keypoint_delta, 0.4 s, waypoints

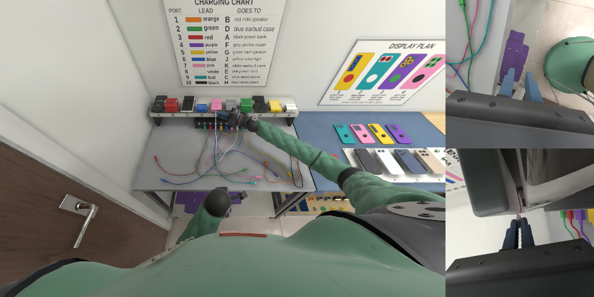R -25 612 680, -92 -1 39, -1 100 0, 7. L 12 706 213, 13 94 30, 6 30 -95, 21. Base. Head -9 54. Camera 1551, 0 81 58, 100 0 0

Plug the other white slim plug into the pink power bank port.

R499499508501507504502494504 L500500500500500501500500501 B500500500
